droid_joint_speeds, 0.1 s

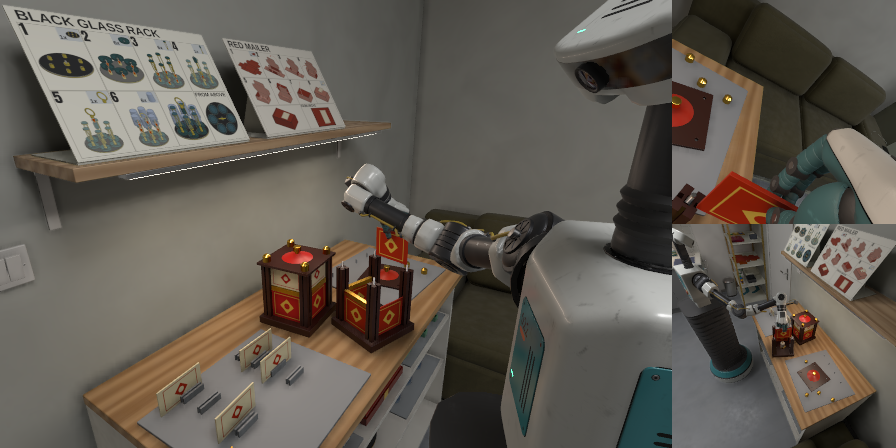R joints 29 63 64 11 -110 89, 287 -762 310, -4 -5 -100, -59 -81 6, 0, tips 15 39 124, 25 52 126, 7 54 125, -10 43 56, -22 42 51. Torso joints 443. Base. Camera 175 341 724, 24 -91 -33, -97 -25 0

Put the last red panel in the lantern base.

[0.23, -0.15, -0.27, -0.22, -0.03, 0.19, 1.00, 0.000, 0.000, 0.000, 0.000, 0.000, 0.000, 0.000, 0.000, 0.000, 0.000, 0.000, 0.000, 0.000, 0.000, 0.000, 0.000, 0.000, 0.000, 0.00]
